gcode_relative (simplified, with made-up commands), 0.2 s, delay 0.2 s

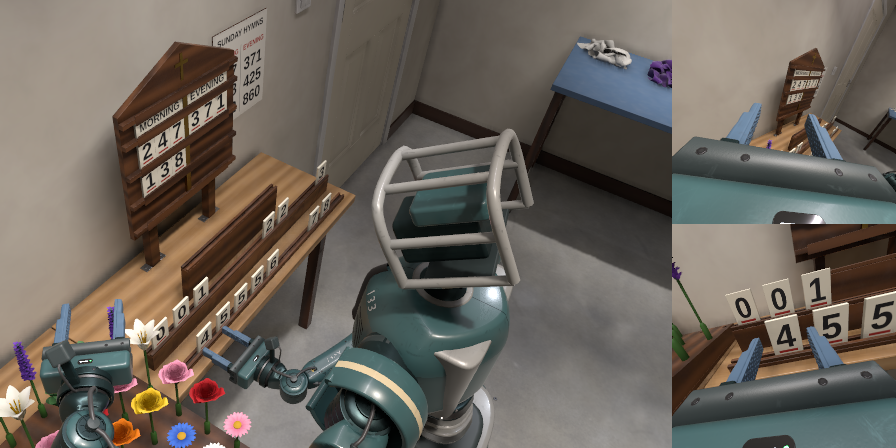R 454 41 57, 100 -1 0, -1 -100 0, 62. L 461 334 478, 67 -74 -3, -74 -67 0, 62. Base. Camera -33 686 1212, 27 -68 -68, -87 -47 13

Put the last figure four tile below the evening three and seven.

T1 G91 G1 X14.5 Y0.0 Z-1.0
